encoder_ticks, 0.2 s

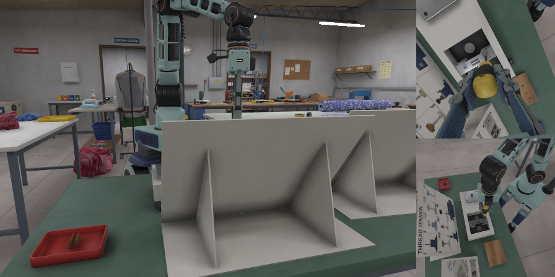R joints 45 11 44 106 -9 66 136, 447 -42 242, 0 0 -100, -72 70 0, 30. Torso joints 359. Base. Camera 960 -654 318, -71 68 -20, 69 72 0
2558,2175,2550,3254,1949,2800,3600,30,359,0,0,2048

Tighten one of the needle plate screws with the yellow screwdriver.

2547,2172,2539,3243,1954,2817,3648,1,359,0,0,2048
